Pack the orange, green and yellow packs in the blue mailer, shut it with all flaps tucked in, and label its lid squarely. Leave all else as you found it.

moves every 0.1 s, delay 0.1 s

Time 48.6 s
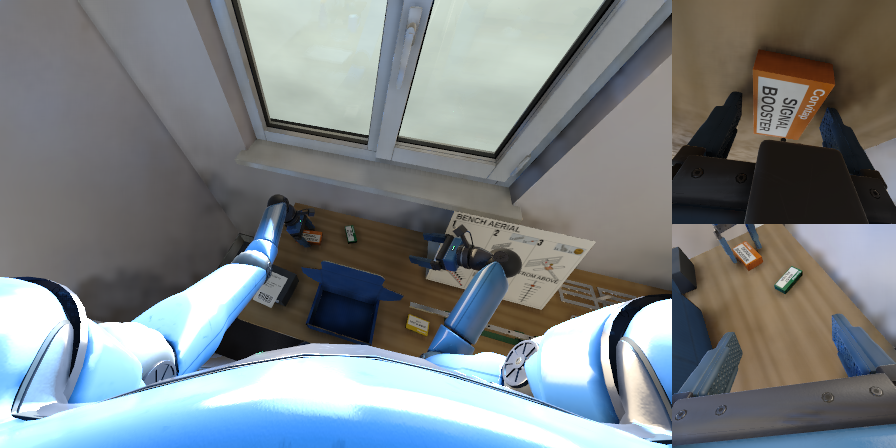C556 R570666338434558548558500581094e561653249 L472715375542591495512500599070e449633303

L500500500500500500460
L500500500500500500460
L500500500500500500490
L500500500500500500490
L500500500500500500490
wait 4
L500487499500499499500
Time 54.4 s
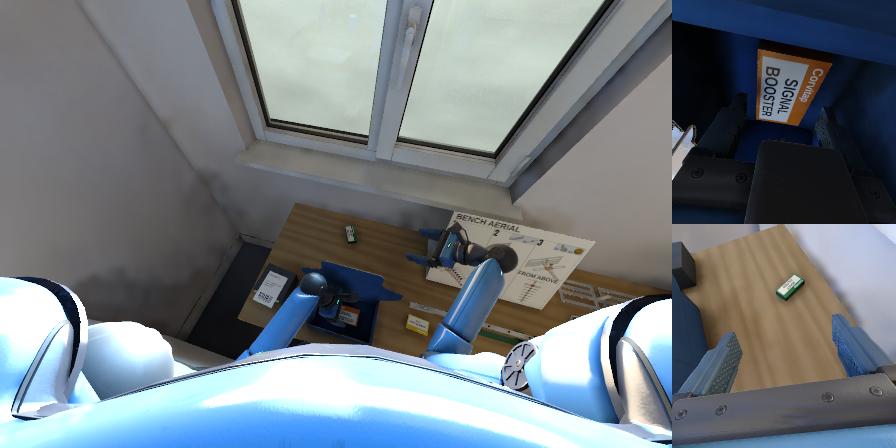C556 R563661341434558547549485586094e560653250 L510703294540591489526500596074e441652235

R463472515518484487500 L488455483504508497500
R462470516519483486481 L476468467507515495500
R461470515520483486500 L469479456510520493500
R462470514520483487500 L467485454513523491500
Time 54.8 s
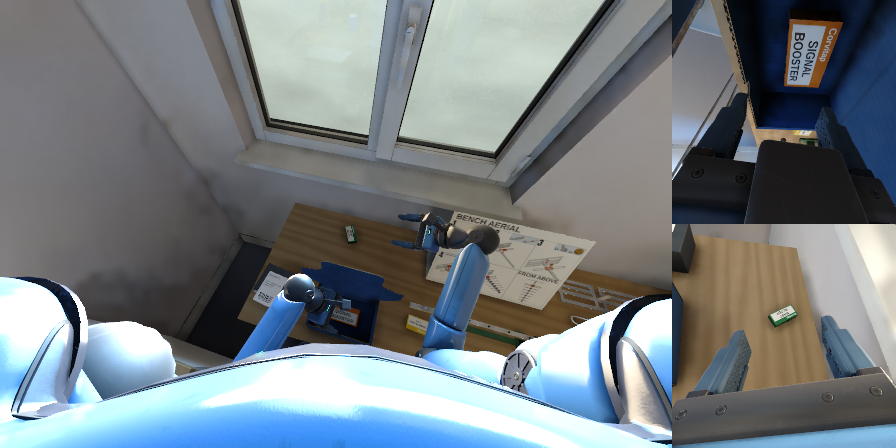C556 R546649348434558547520453586074e561653254 L501688282545589490544488589074e433648220

R464471514519484487500 L471483467517524492500
R467474513517486488500 L477478489520523493500
R476481510512490492500 L482476517522521496500
R485488507508493495500 L483477540523519499500
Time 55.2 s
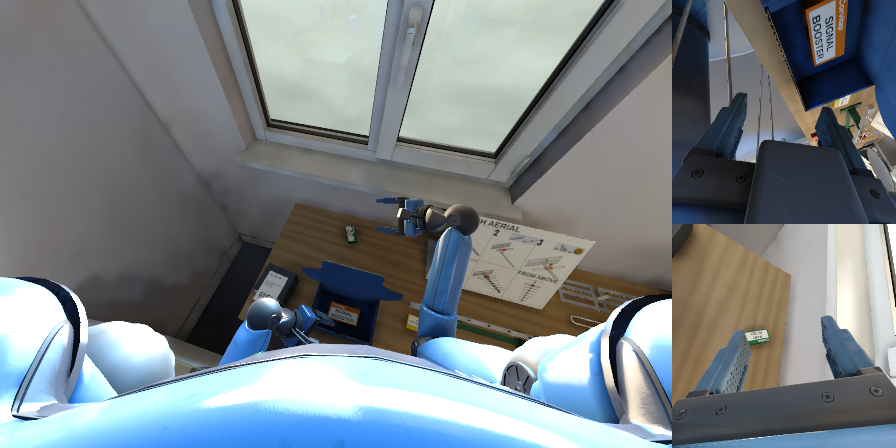C556 R532638353434558548493432573074e560652262 L491679277551586500568459561074e434640203

R493494504504496497500 L481479553522516502500
L477480557520512504500
R499499500 L472479556519510505500
L469477554519510506500
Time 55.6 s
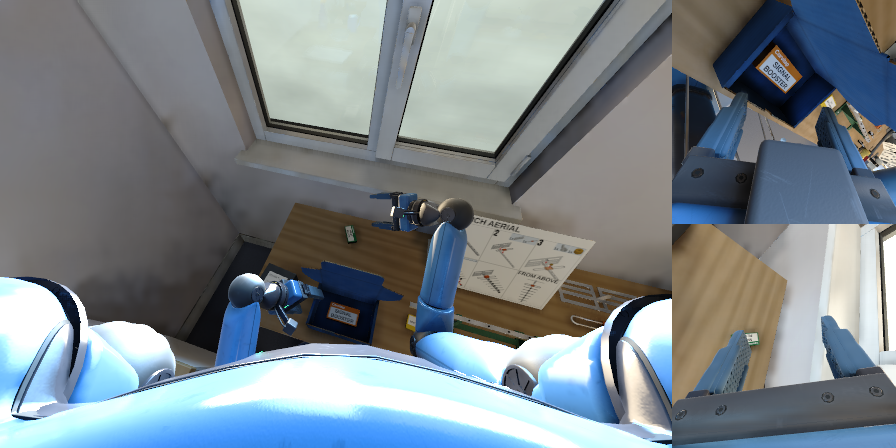C556 R530636354434558548489429570074e560651263 L480670300549585517580448531074e448648215

L466473552520511507500
L466471550520512507500
L466467548522512507500
L467464546524513508500
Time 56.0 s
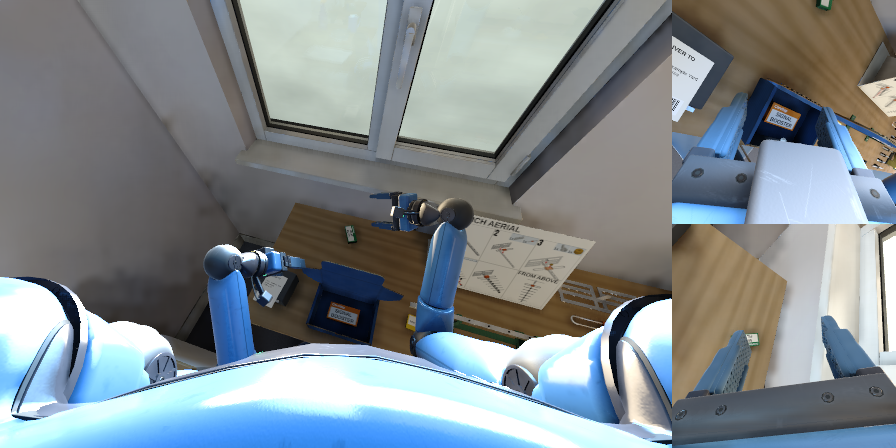C556 R530636354434558548489429570074e560651263 L465657321545582535588452499074e452652235

L469460544525514508500
L471458543526515508500
L470458542526515509500
L470458541525515510500
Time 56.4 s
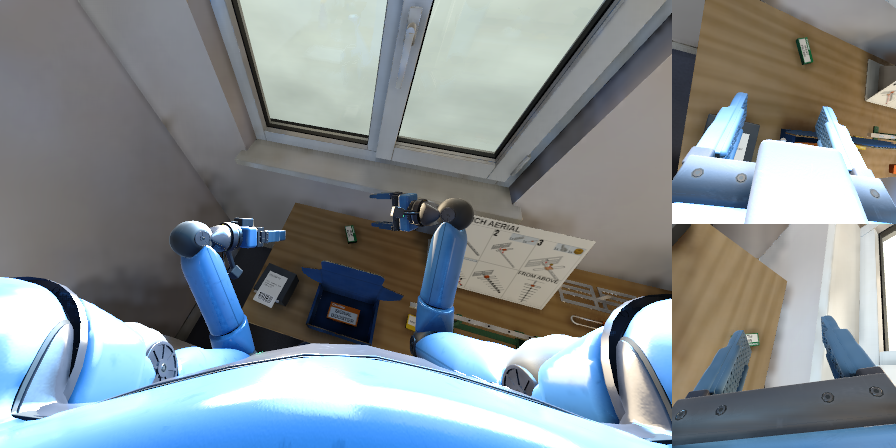C556 R530636354434558548489429570074e560651263 L451639340545571554589471464074e446653255

L472460538523513510500
R500500500 L474465534519511508500
L480474525514508506500
L487482516510505504500
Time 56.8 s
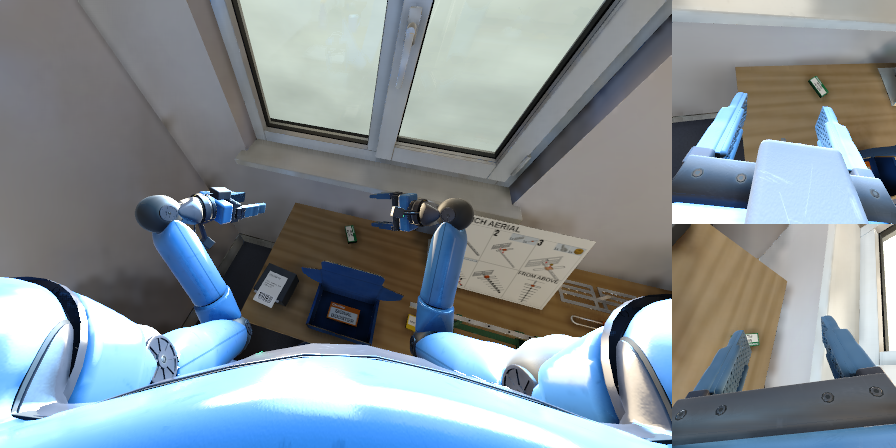C556 R530636354434558548489429570074e560651263 L440624354548559565582496443074e437649270

L494491507505503502500
hold
hold
hold
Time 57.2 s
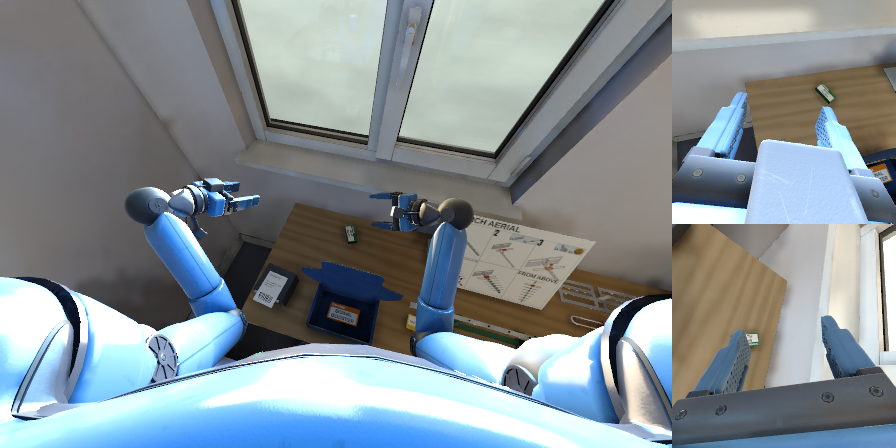C556 R530636354434558548489429570074e560651263 L438621356548557566581500441074e435648272

hold
B498495504
L500499500 B495486511
B491476519
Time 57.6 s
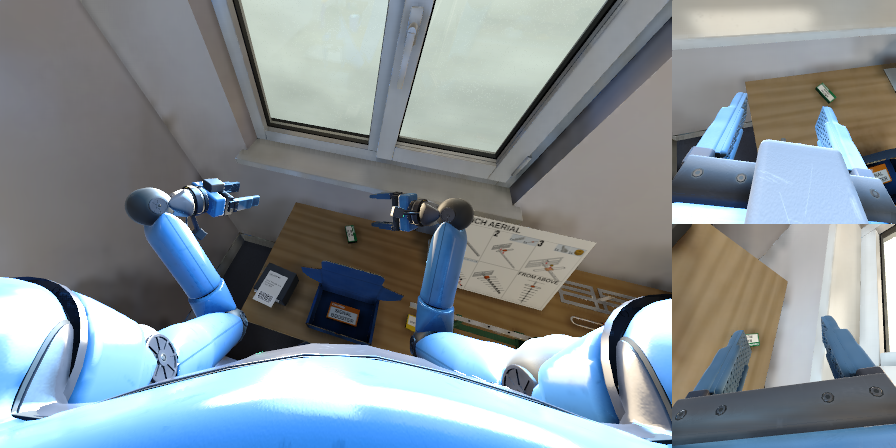C556 R530636354434558547488430570074e561651262 L439622356549557566581499441074e437648271

R504499498501500501500 B488468525
B485461530
B484456534
L501500500 B484454537
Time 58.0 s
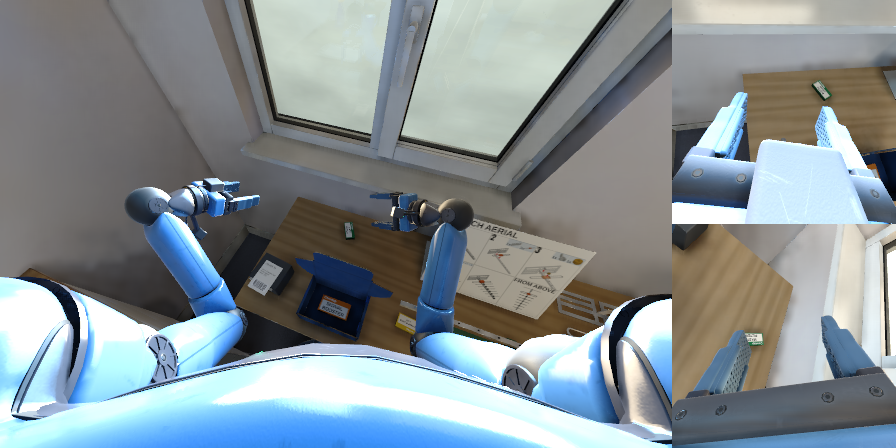C556 R530636354433557548489429569074e560651263 L438621356548557566581500441074e435648272

B484454537
B484456535
B485460532
B487465528
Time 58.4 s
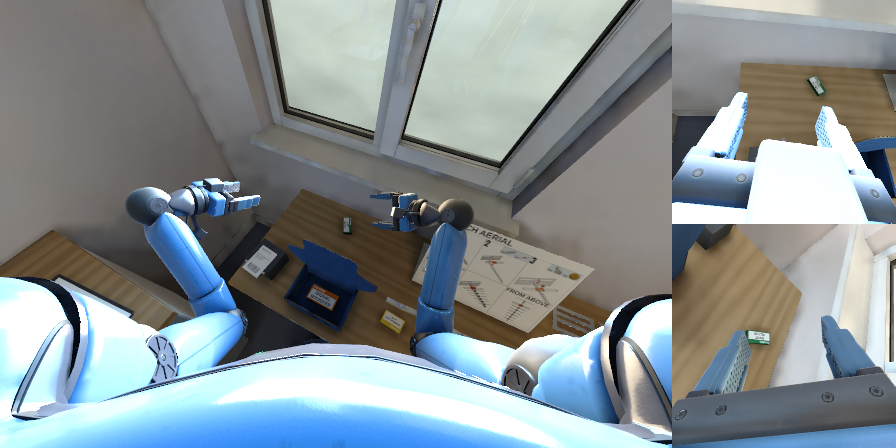C556 R530636354433557548489429569074e559651263 L438621357548557566581500441074e435648272

B490473522
B494482514
L497501502500500500500 B497492507
hold
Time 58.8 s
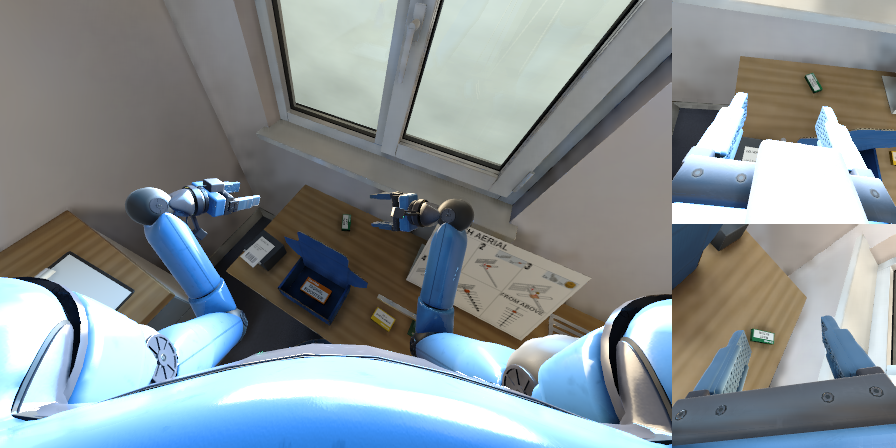C556 R529636354433557548489429569074e559651263 L438621357548557566581500441074e434648272

L497501501
hold
hold
hold
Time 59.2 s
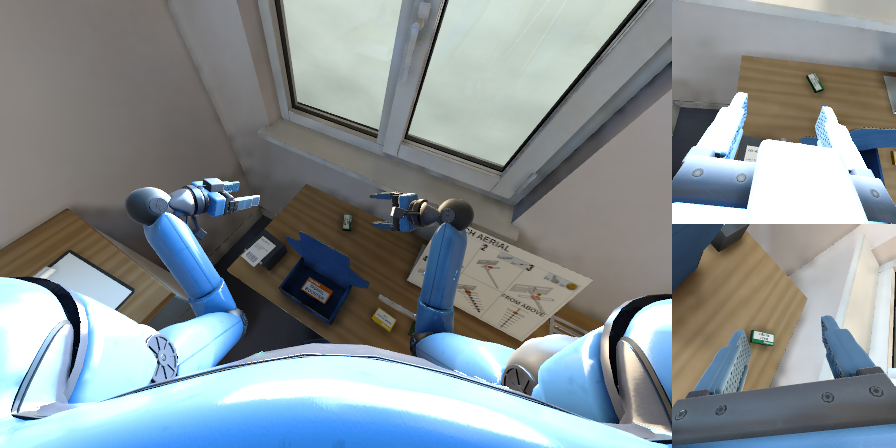C556 R530636354433557548489429569074e560651263 L438621356548557566581500441074e436648272

hold
hold
hold
hold
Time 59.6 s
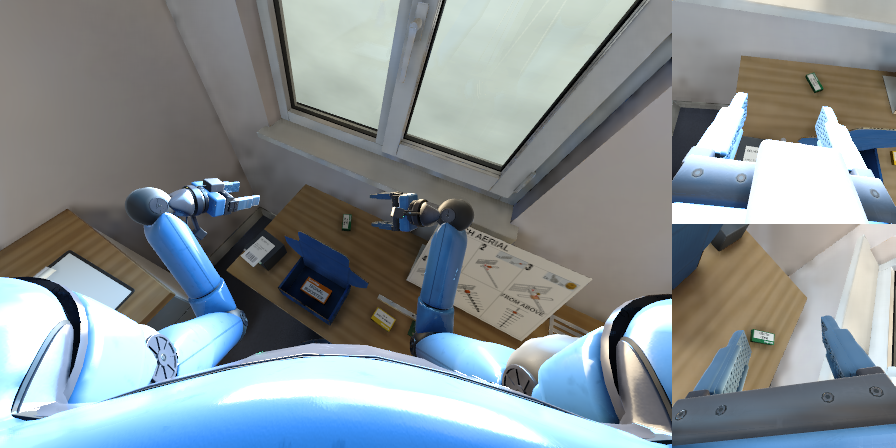C556 R530636354433557548489429569074e560651263 L438621356548557566581500441074e435648272

R497508506502498496500 L501505510500503500500
R494518513505495490500 L502511521500507500500
R490528522508492485500 L503517534500512500500
R487536528510490481500 L503522542500515500500
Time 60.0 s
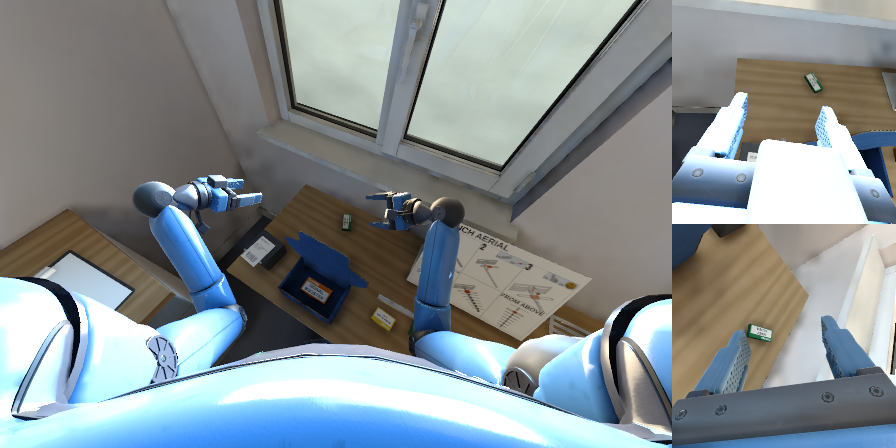C556 R527644360438562548475426563074e558651265 L439626365555557561574500433074e433646278

R486540531511488478500 L503523544500515500500
R486542532511487476500 L503522541500513500500
R487541531510488475500 L502516531501510500500
R489541529508488474500 L502510520501507500500
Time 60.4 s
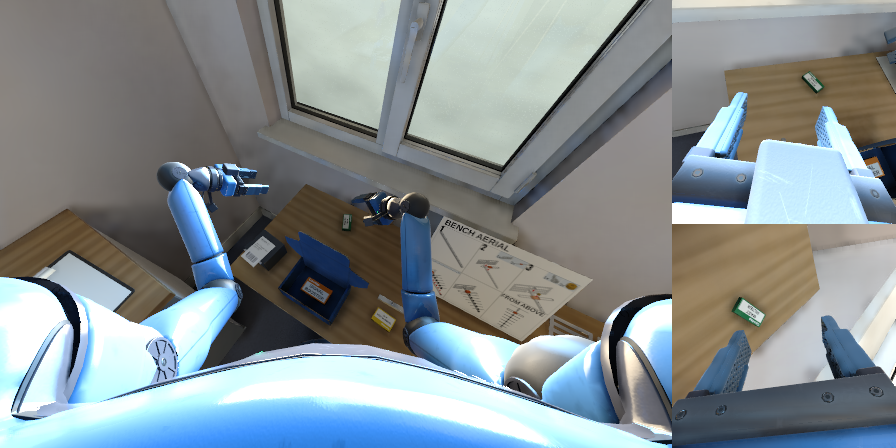C556 R521662373453574548439433543074e555649271 L440635382567557548559500419074e430640289

R490539527507488473500 L500504509500503501500
R490537526506488473500
R491536525503489473500 L500500500500500500500
R492535524500489473500 L500500500
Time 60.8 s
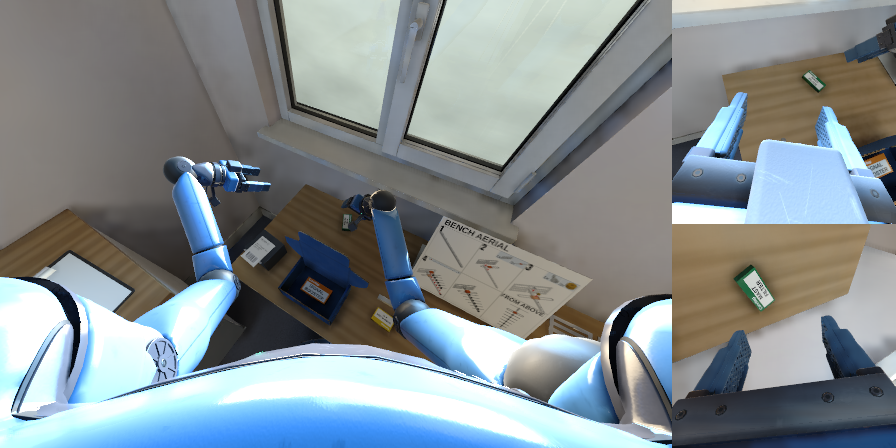C556 R516679385476585548411461524074e549645281 L440636385568557546556500417074e429638292

R493533522498489474500
R495529518497490476500
R497520512497493482500
R498512507498496488500
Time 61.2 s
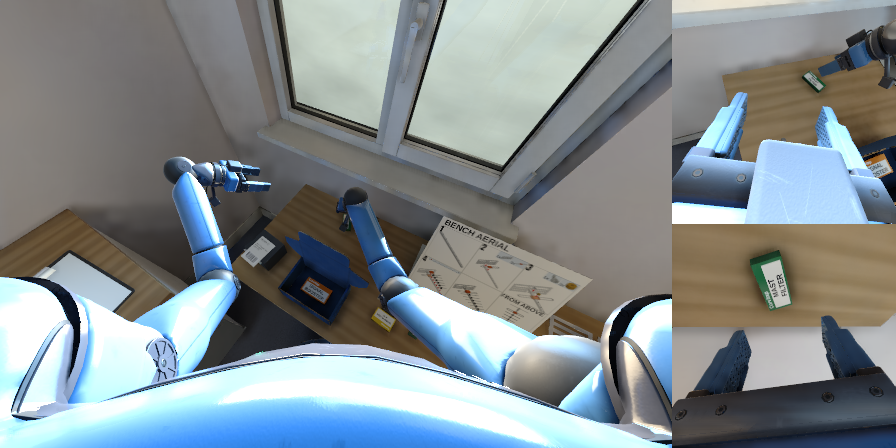C556 R513692392499590543401494511074e541638292 L440637385568557546556500417074e429638292

R500505503499498494500
R500500500500499498500
R500499499
hold
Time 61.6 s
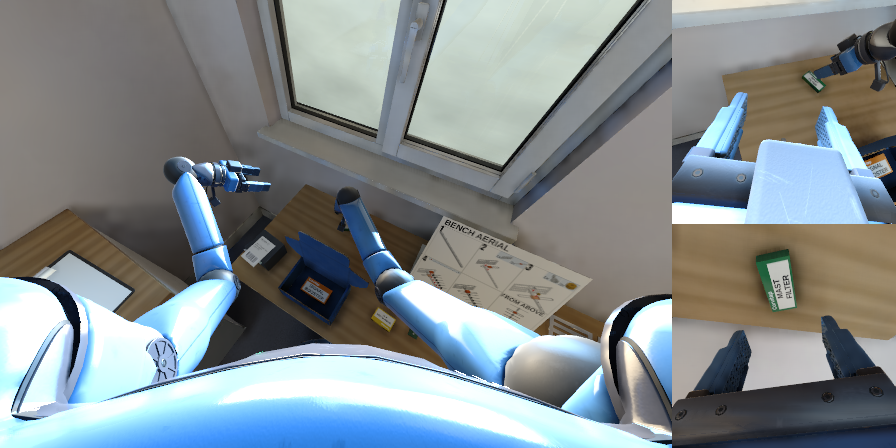C556 R513693393504591542400500509074e539637294 L440636385568557546556500417074e429638292

R500502500
R500510501
R501519502
R501528502
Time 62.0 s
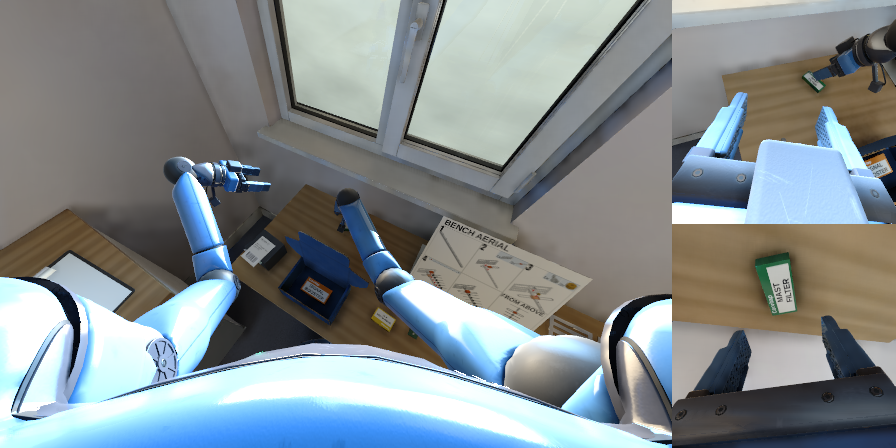C556 R513698394504591542400500509074e539636295 L440636385568557546556500417074e429638292

R500533502
R500531502
R500524501
R500519501
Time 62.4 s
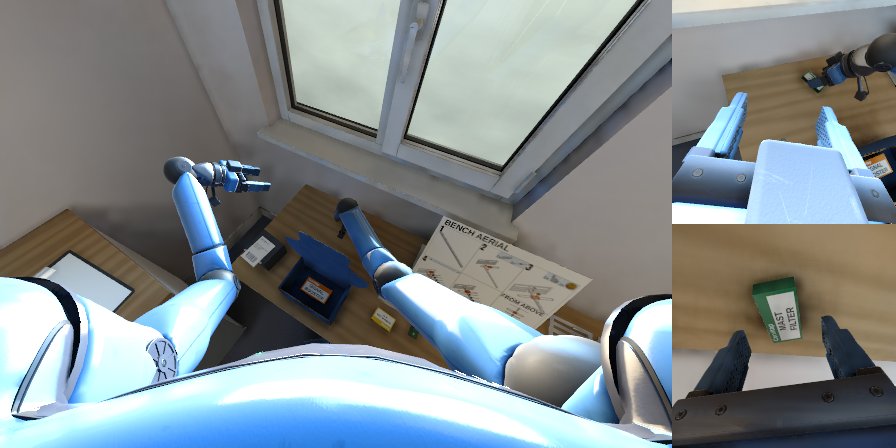C556 R513711395504591542400500509074e537633298 L440636385568557546556500417074e429638292

R500515500
R500507500
hold
hold
